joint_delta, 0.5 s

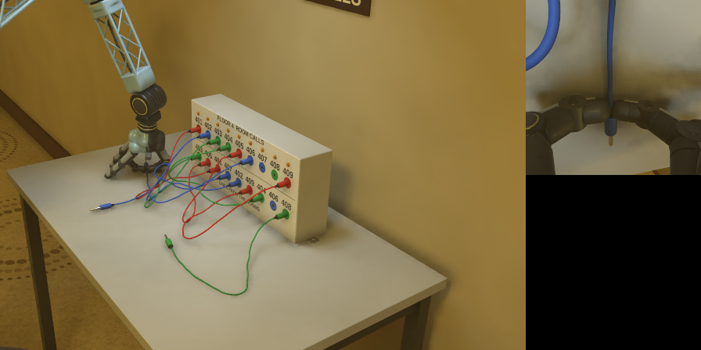R joints -33 57 -21 112 -99 -33 -38, 622 234 5, 0 28 -96, -96 28 8, 0, tips 0 -15 157, 30 116 164, 0 8 159, -30 104 172. Torso joints 663. Base. Camera 136 -1589 888, 40 81 -43, 90 -43 3

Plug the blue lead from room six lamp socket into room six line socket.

R497486498509501504497500t500507497i500493505m500487493r500495503
